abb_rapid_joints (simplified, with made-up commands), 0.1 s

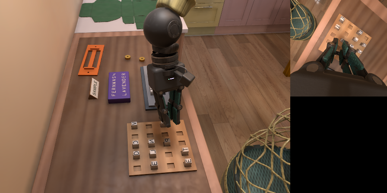R joints 132 -2 42 101 -15 -39 103, 628 205 96, -17 29 -94, 86 51 1, 15. Torso joints 527. Camera 630 606 555, 11 -71 -70, -99 -16 1
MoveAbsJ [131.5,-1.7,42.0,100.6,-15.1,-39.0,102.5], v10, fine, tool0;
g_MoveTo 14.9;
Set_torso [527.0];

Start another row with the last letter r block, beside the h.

MoveAbsJ [126.8,1.9,46.0,97.1,-22.9,-51.9,83.1], v200, fine, tool0;
g_MoveTo 10.1;
